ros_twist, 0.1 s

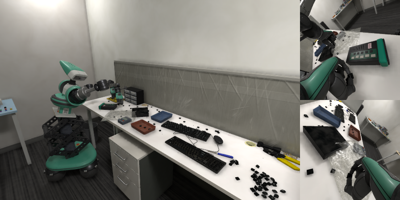R 534 -288 82, 0 0 -100, -22 -98 0, 4, tips 18 33 106, 18 59 107, 6 45 64, -10 42 58, -22 41 52. L 547 -30 79, 0 -1 -100, 22 98 -1, 3, tips 17 -33 106, 18 -59 108, 6 -44 65, -10 -42 57, -22 -41 53. Base. Camera -196 -1800 702, 57 76 -33, 80 -60 -1

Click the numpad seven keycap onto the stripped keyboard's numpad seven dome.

right_twist: {linear: {x: 0.000, y: 0.000, z: 0.000}, angular: {x: 0.00, y: 0.00, z: 0.00}}
right_gripper: {position: 0.000}
right_thumb: {thumb_x: 0.000, thumb_y: 0.000, thumb_z: 0.000}
right_index: {index_x: 0.000, index_y: 0.000, index_z: 0.000}
right_middle: {middle_x: 0.000, middle_y: 0.000, middle_z: 0.000}
right_ring: {ring_x: 0.000, ring_y: 0.000, ring_z: 0.000}
right_little: {little_x: 0.000, little_y: 0.000, little_z: 0.000}
left_twist: {linear: {x: 0.000, y: 0.000, z: 0.000}, angular: {x: 0.00, y: 0.00, z: 0.00}}
left_gripper: {position: 0.000}
left_thumb: {thumb_x: 0.000, thumb_y: 0.000, thumb_z: 0.000}
left_index: {index_x: 0.000, index_y: 0.000, index_z: 0.000}
left_middle: {middle_x: 0.000, middle_y: 0.000, middle_z: 0.000}
left_ring: {ring_x: 0.000, ring_y: 0.000, ring_z: 0.000}
left_little: {little_x: 0.000, little_y: 0.000, little_z: 0.000}
cmd_vel: {linear: {x: -0.020, y: -0.149}, angular: {z: 0.03}}
